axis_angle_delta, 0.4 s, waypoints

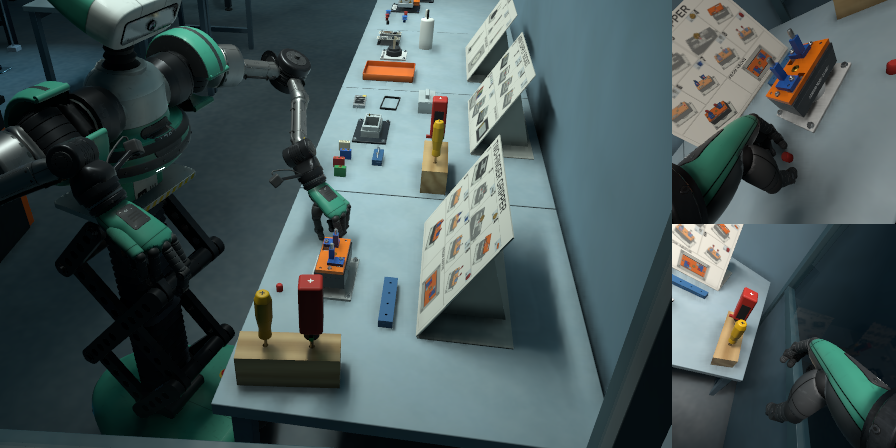R 398 -376 275, 0 0 -100, 100 1 0, 65, tips 15 6 124, 23 87 126, 6 87 125, -10 40 66, -21 39 59. L 425 167 15, 0 -1 -100, -97 24 -1, 19, tips 14 -23 124, 15 -70 125, 6 -43 74, -9 -40 67, -21 -39 60. Base. Camera 975 -943 883, -36 75 -55, 90 43 0

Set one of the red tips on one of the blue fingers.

right position: 0.1 0.0 0.0; rotation: -0.96 -0.16 0.23 0.4; thumb: -0.1 -0.1 0.0; middle: 0.0 0.1 0.0; ring: 0.0 0.0 -0.1; little: 0.0 0.0 0.0
left position: -0.1 0.1 0.1; rotation: -0.62 0.66 0.42 0.1; gripper: 1.2; thumb: 0.1 -0.5 0.0; index: 0.0 0.5 0.0; middle: 0.0 0.0 0.1; ring: 0.0 0.0 0.0; little: 0.0 0.0 -0.1
base: 0.0 0.0 0.0
